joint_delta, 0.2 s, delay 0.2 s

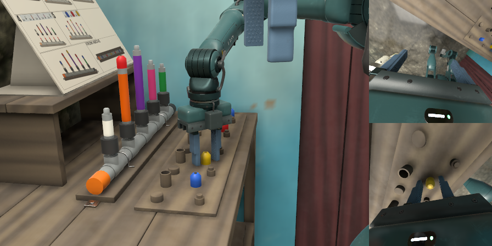R joints 94 52 -115 114 -97 69 -55, 401 -221 23, 0 0 -100, -88 -48 0, 40. L joints 128 54 -98 112 -60 102 -120, 368 224 321, 0 0 -100, 0 -100 0, 110. Torso joints 359. Base. Camera 453 629 365, -1 -96 -29, -100 2 -4

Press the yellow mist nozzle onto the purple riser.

R499500500500499499501460 B500500500
